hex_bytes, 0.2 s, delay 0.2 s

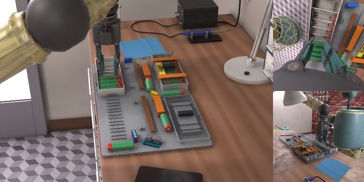R -98 647 1240, 0 100 1, 100 0 1, 30. Camera 713, -1 51 86, 100 2 0

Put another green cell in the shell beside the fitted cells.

6688BD8007F6805BC85A1
